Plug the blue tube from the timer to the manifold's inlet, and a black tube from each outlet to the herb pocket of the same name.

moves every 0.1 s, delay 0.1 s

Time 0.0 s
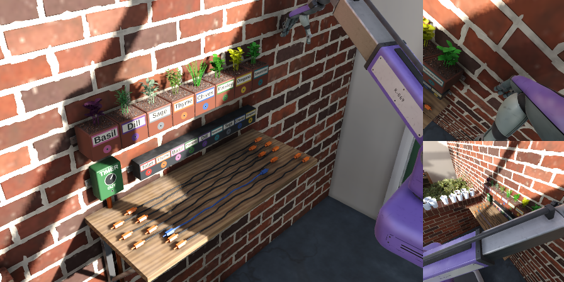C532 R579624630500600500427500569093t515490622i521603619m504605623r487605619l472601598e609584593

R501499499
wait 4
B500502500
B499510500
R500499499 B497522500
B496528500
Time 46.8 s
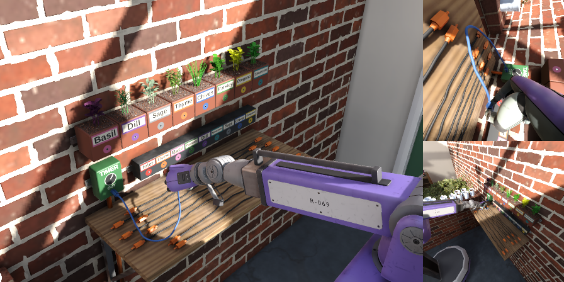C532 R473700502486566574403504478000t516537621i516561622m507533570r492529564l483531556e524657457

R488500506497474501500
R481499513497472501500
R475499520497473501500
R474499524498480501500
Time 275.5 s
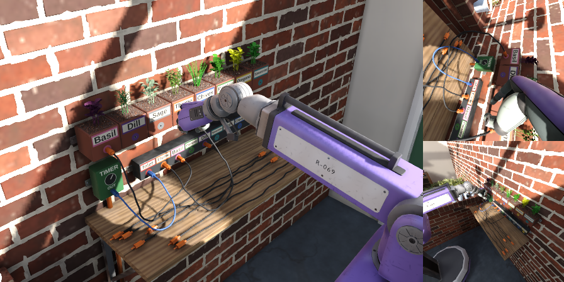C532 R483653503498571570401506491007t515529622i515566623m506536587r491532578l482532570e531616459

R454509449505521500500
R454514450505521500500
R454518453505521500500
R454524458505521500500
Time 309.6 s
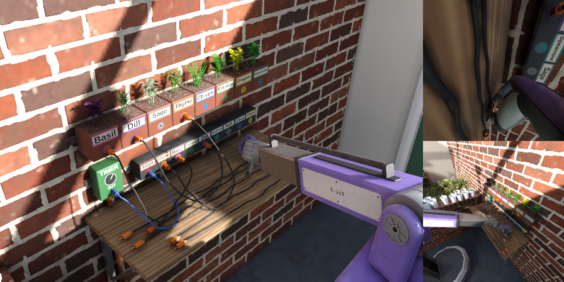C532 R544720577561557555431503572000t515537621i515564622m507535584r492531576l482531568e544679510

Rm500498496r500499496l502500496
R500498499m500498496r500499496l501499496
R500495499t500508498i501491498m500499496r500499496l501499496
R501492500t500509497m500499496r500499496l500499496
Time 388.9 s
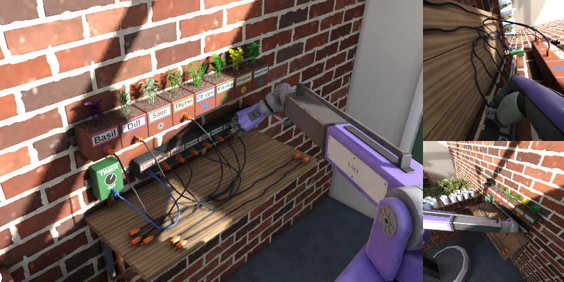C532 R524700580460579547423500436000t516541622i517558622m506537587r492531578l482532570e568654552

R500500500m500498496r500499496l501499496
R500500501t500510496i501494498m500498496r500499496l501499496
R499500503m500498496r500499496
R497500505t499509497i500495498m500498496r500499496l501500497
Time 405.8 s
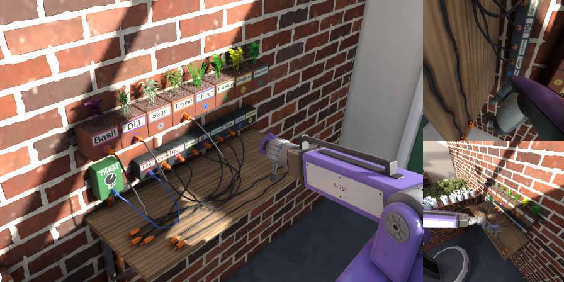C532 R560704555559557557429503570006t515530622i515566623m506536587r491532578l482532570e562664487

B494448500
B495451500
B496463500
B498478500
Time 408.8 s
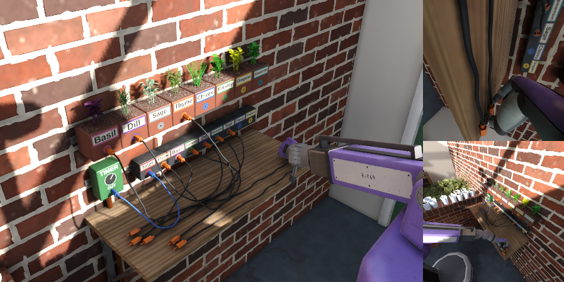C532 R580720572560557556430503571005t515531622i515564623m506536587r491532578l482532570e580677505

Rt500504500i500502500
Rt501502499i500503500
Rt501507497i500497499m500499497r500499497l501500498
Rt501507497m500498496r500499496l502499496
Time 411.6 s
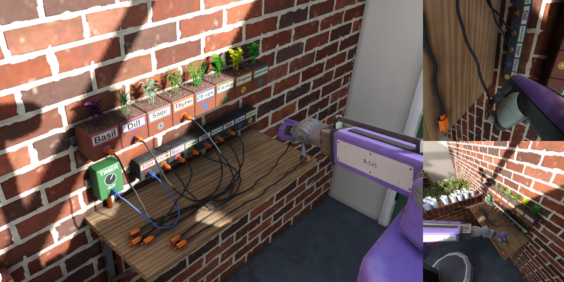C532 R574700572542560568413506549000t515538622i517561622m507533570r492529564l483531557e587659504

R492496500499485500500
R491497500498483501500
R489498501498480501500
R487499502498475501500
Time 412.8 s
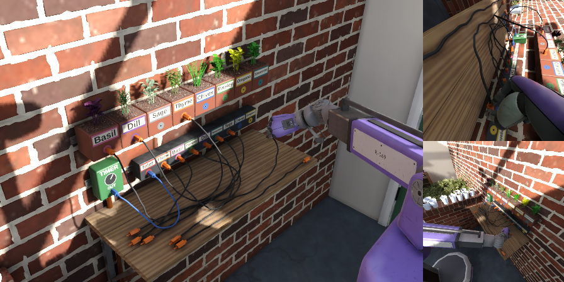C532 R554699577470565569409503458000t515539622i516561622m507533570r492529564l483531557e598657532

R464503528498479501500
R469501526498487501500
R477500520499494500500
R483499515
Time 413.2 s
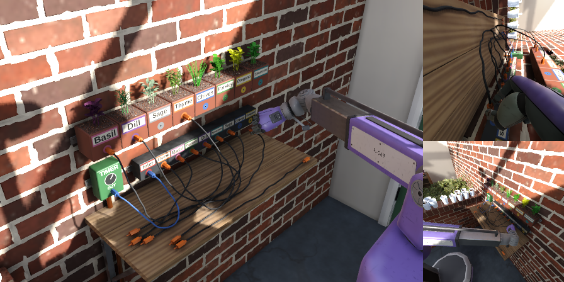C532 R540700586451567556425500434000t515539622i516561622m507533570r492529564l483531557e590659555

R489500510
hold
R499499501500500501500
hold
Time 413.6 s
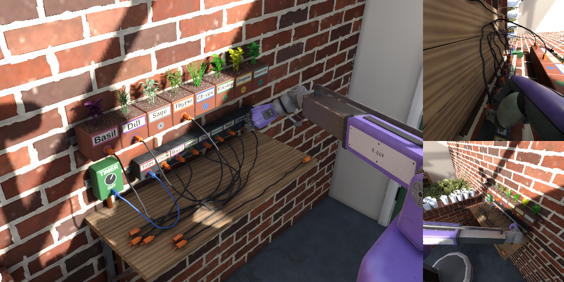C532 R535700591450567555426500432000t515539622i516561622m507533570r492529564l483531557e585659560

hold
hold
hold
hold
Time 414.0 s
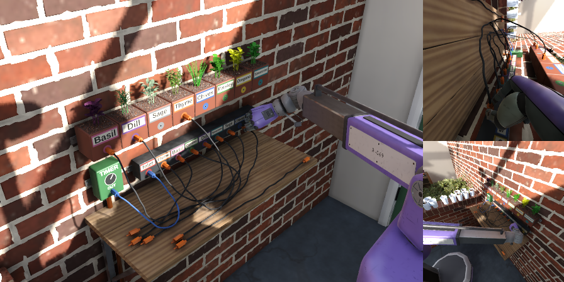C532 R535700591449567555426500432000t515539622i516561622m507533570r492529564l483531557e585659560

hold
hold
hold
hold
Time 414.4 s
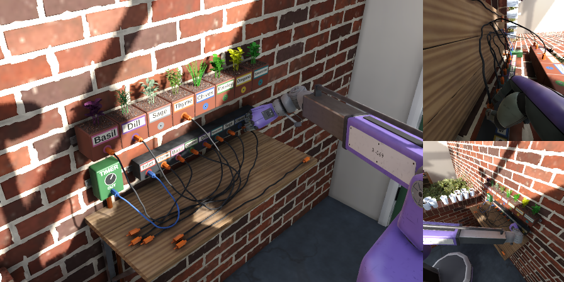C532 R535700591449567555426500432000t515539622i516561622m507533570r492529564l483531557e585659560

hold
hold
hold
hold
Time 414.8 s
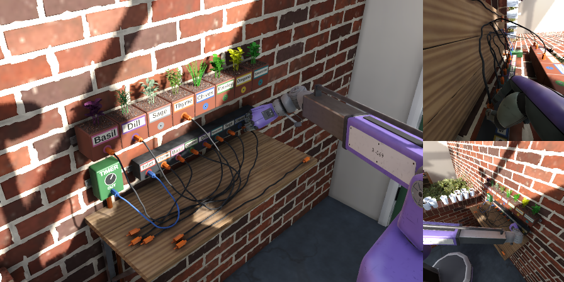C532 R535700591449567555426500432000t515539622i516561622m507533570r492529564l483531557e585659560

hold
R500498500
R500497500
R499497501
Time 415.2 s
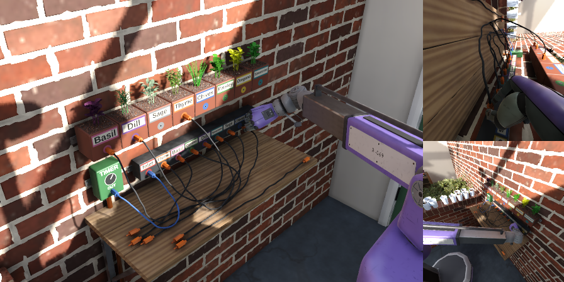C532 R535700591449567555426500432000t515539622i516561622m507533570r492529564l483531557e585659560

R498498502
R497499503
R497499503
R497499503
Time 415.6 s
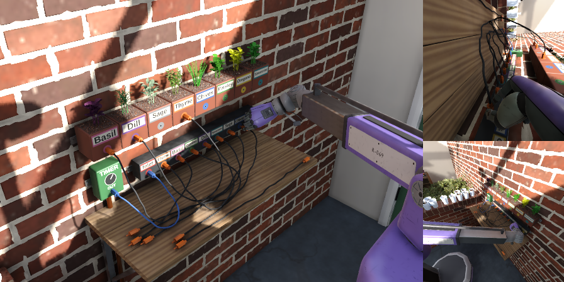C532 R534700592449567555426500432000t515539622i516561622m507533570r492529564l483531557e584659561

R497499503
R498499503
hold
hold
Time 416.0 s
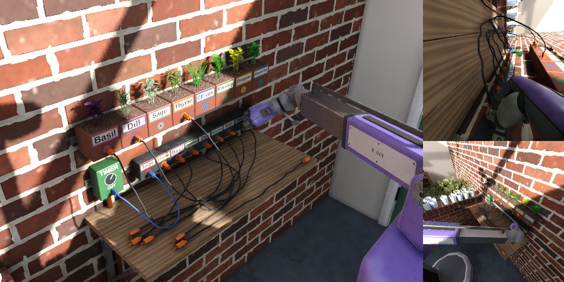C532 R533700593449567554426499432000t516539622i516561622m507533570r492529564l483531557e583659562

hold
hold
hold
R499501503500498500500i506469487
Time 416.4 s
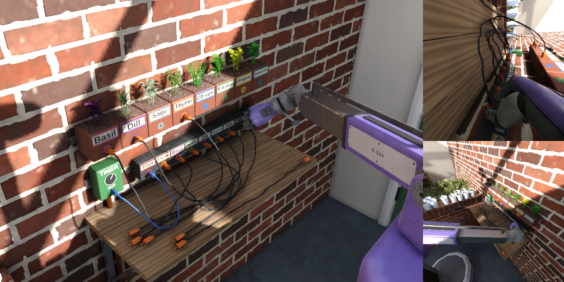C532 R533700593449567554426499432000t516539622i516561622m507533570r492529564l483531557e583659563

R498502505500495500500
R498502506500493500500t503530483i506470488
R497502507501492500500
R497501506500493500500
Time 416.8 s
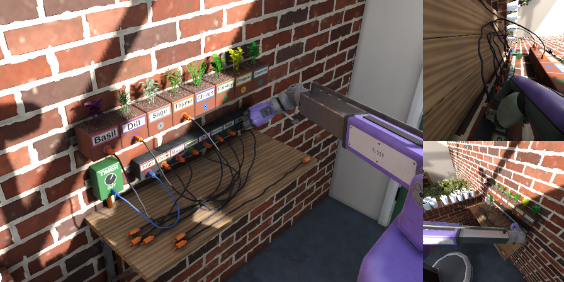C532 R533700594446567552430499428000t517539622i516561622m507533570r492529564l483531557e583659566

R496501506500494500500t502528485
R496501505500496500500
hold
hold
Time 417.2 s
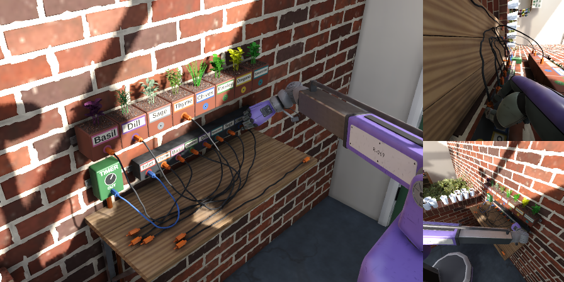C532 R533700594443567547436499423000t518540622i516562622m507533570r492529564l483531557e583660570

Rt499528485
hold
hold
hold
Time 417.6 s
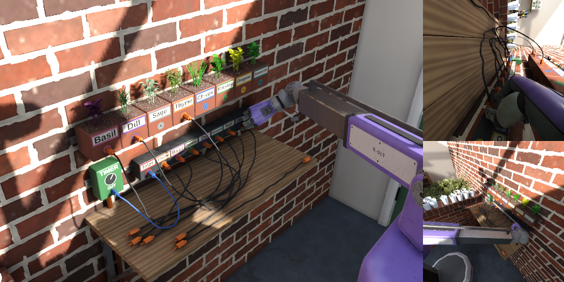C532 R533700594442567547437500422000t518540622i516562622m507533570r492529564l483531557e583660570

hold
hold
Rt498527485
hold
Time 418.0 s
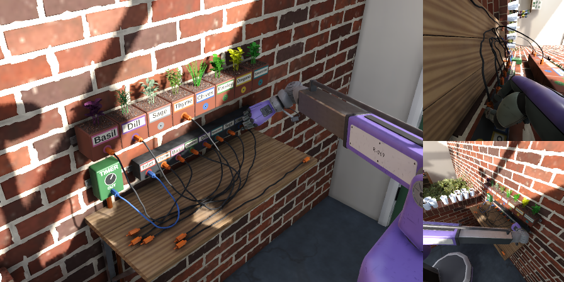C532 R533700594442567547437499422000t518540622i516562622m507533570r492529564l483531557e583660570

hold
hold
R496501504
hold
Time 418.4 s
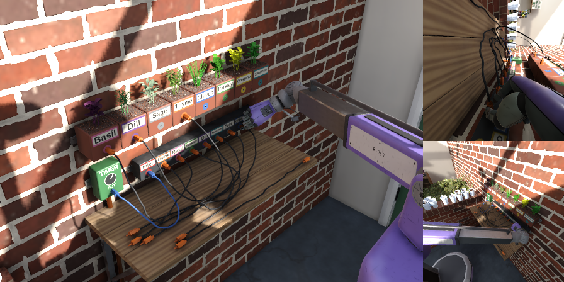C532 R533700594442567547437499422000t518540621i516562622m507533570r492529564l483531557e583660570

Rt497527486
hold
R497500502t496524487i505472489
R498500500t496523488i505473490
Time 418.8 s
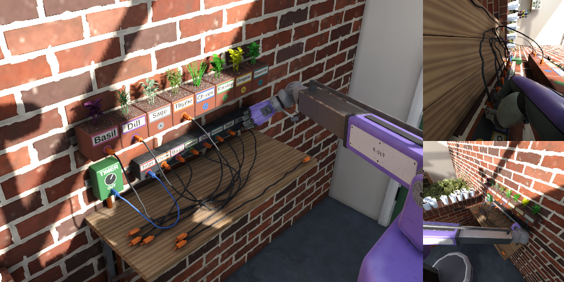C532 R533700594442567547437499422000t518540621i516562622m507533570r492529564l483531557e583660571

R499500499t496523489i505474491
Rt496521490i504477492
Rt498510496i502489497r500500499
Rt501500500i500501500r500500499
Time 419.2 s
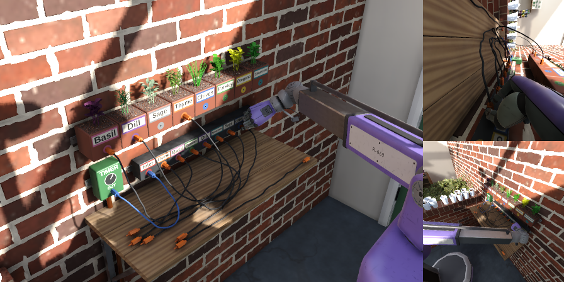C532 R533700594442567547437500423000t516539622i516561622m507533570r492529564l483531557e583660570

Rr499500500
Rt501499500r499500500
Ri499500500r500500499
Rt500499499i500501500r501500500
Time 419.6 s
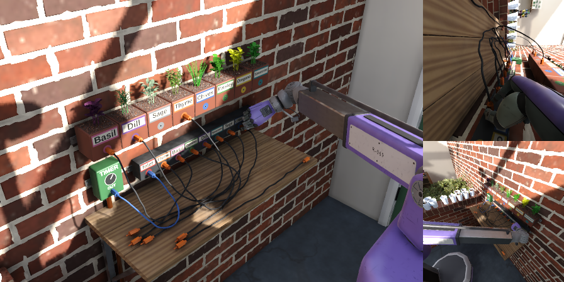C532 R532700594442567547437500423000t517537622i516564622m507533570r492529565l483531557e583660570

Rt499494499i499504500m500500503r500500502l500500502
Rt498491500i499505501m500502506r500500503l500500508
Rt498493500i500503500m500502508r499502509l500500505
Ri500500501m499502511l500501509
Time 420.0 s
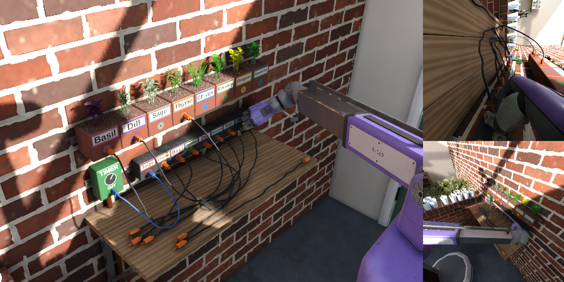C532 R532700594442567547437500423002t517532621i515567623m507533573r492529567l483531559e583660570

Rt499500500i500498500r499501505l500501505
Ri500498500m500501504r500501503l500501503
Ri500498500m500501503r500501503l500501502
Rm500501503r500501503l500501502
R502499498499503498500m500501504l500500504
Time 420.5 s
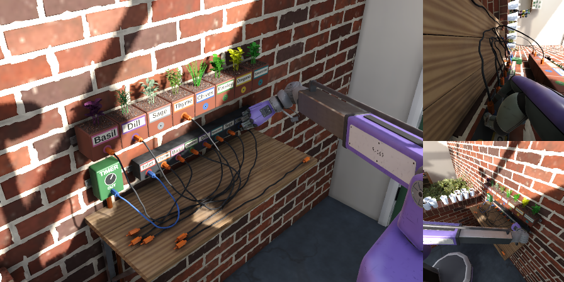C532 R532700594442567547437500423006t515529622i515566623m507535583r492531575l482532566e583660570

R504498496497506496500
R505498493495508494500l500500503
R506498493494509494500
R506499493494509493500
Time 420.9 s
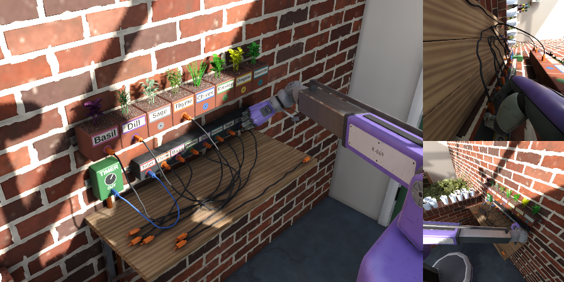C532 R534700593448571548432500427006t515530622i515566623m507536587r492531578l482532570e583658567

R506499494494509493500
R504499495495507495500
hold
hold
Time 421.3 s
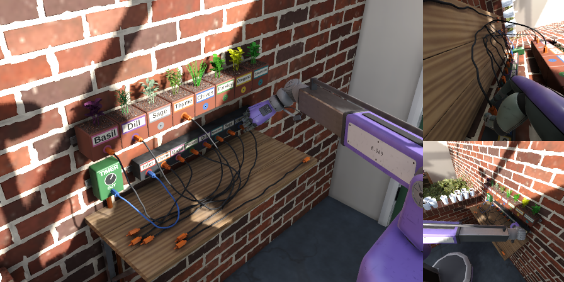C532 R536701591460579547424500435006t515529622i515566623m507536587r492531578l482532570e582655564

Ri500499500
Rt500503500i501496499
Rt500504500i501495499
Rt500504500i501497499
Rt500504500i500502500
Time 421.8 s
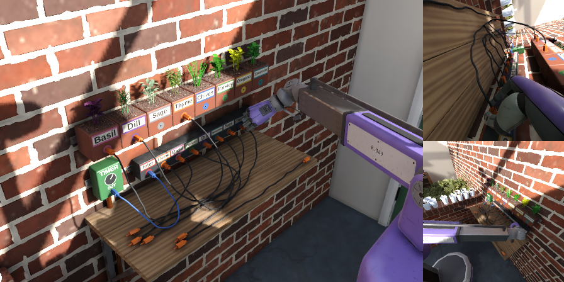C532 R536701591461579547423500436003t515531622i516562622m507536587r492531578l482532570e581655564

Rt500504500i499508501
Ri499509501
Rt500503500
Rt500503500
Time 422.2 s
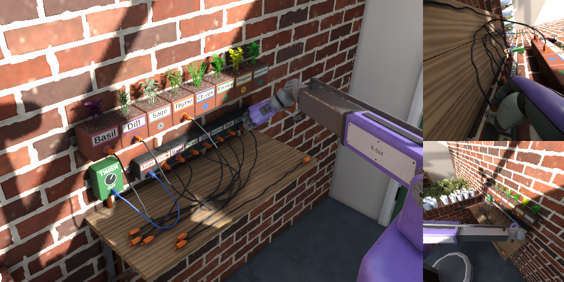C532 R536701591461579547424500436001t515536622i515569623m507536587r492531578l482532570e581655564

Rt500503500i500503500
Rt500503500
Rt500503500
Rt499503500i499503500
Rt499503500
Rt500504500i500502500
hold
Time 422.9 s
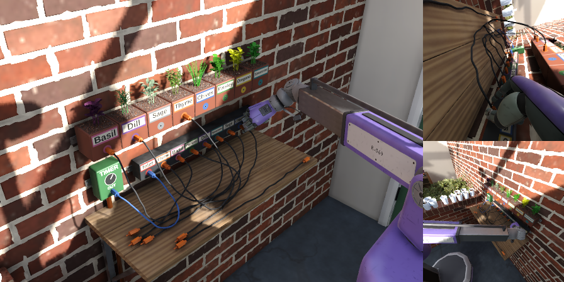C532 R536701591461579547424500436001t515540623i515575623m506537587r492531578l482532570e581655564

Rt500503498i501497500m500499499l501500500
Rt499501499i500501500m500499499l500500501
Rt499504499i500498500
Rt499503500i499497500
hold
Ri500497500
Ri500496500
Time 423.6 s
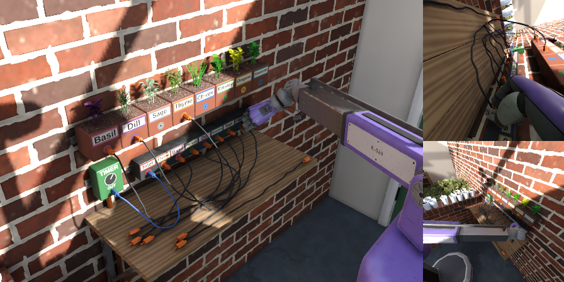C532 R536701591461579547424500436000t515540623i515571623m506537587r492531578l482532571e582655564

hold
Ri500496500
Ri501495499
Ri501495499
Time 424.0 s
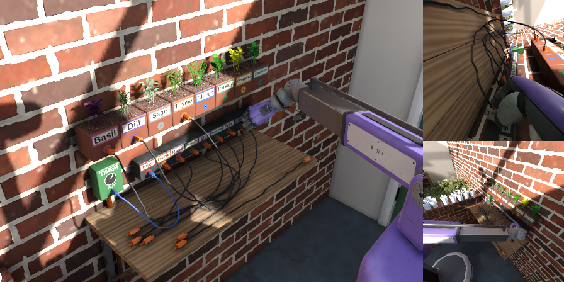C532 R536701591461579547424500436000t515540623i515567623m506537587r492531578l482532571e581655564

hold
Rt500501499i500501500
Ri499503501
hold
hold
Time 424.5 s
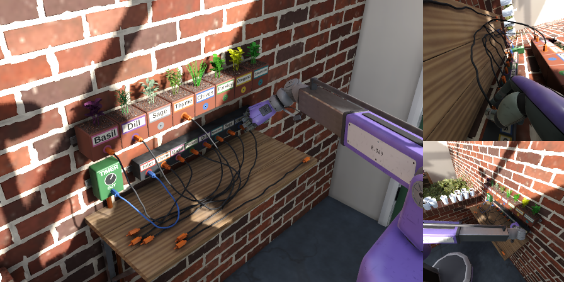C532 R536701591461579547424500436000t516540623i515565622m506537587r492531578l482532571e581655564

Ri500497500
Rt500501499i501495499
hold
Rt499500500i500496500
Ri499506501
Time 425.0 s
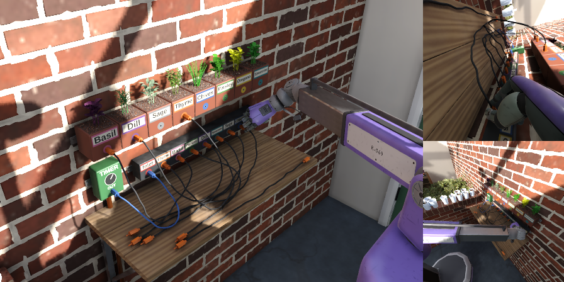C532 R536701591461579547424500436000t516540622i516562622m506536587r492531578l482532571e581655564

Rt500504498i500502500m500499499r500499498l501500499
Rt500508498i500499500m500498496r500499496l501500497
Rt500507498l502499496
Rt499500500i499503500m500500501r500500501l500501501
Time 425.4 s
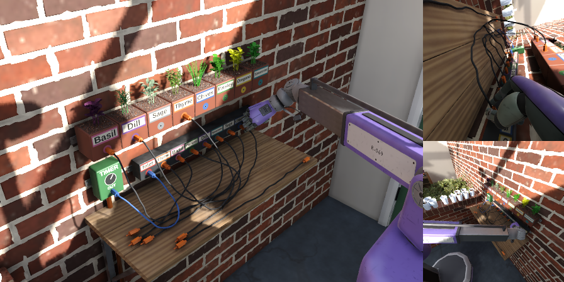C532 R536701591461579547424500436000t516541621i516564622m506536586r492531577l482532569e582655564

Rt499502500i500501500
Ri500497499
Ri500500501
hold
